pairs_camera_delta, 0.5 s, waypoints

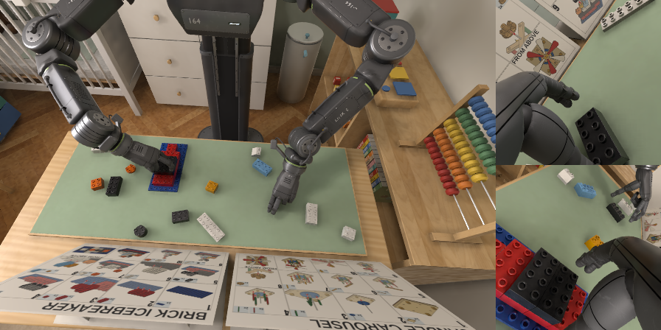R -288 0 711, -3 51 86, 100 10 -2, 81, tips 13 -9 103, 20 86 105, 6 88 106, -9 35 50, -18 33 46. L 91 100 702, -3 52 86, 41 -77 48, 81, tips 12 11 103, 20 -89 104, 6 -89 106, -8 -34 55, -17 -33 50. Base. Camera 700, 3 -51 -86

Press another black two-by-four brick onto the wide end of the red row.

R: position x=-78 y=+25 z=-6 rotation rx=-1.2 ry=+23.2 rz=+38.9 thumb thumb_x=+0 thumb_y=-2 thumb_z=+0 index index_x=+0 index_y=+3 index_z=-1 middle middle_x=+0 middle_y=+2 middle_z=+0 ring ring_x=+0 ring_y=+0 ring_z=+3 little little_x=+0 little_y=+0 little_z=+3 | L: position x=+0 y=+0 z=+0 rotation rx=+0.1 ry=+0.1 rz=+0.0 thumb thumb_x=+0 thumb_y=+0 thumb_z=+0 index index_x=+0 index_y=+0 index_z=+1 middle middle_x=+0 middle_y=+0 middle_z=+0 ring ring_x=+0 ring_y=+0 ring_z=+0 little little_x=+0 little_y=+0 little_z=+0 | base forward=+0 left=+0 turn_left=+0.0
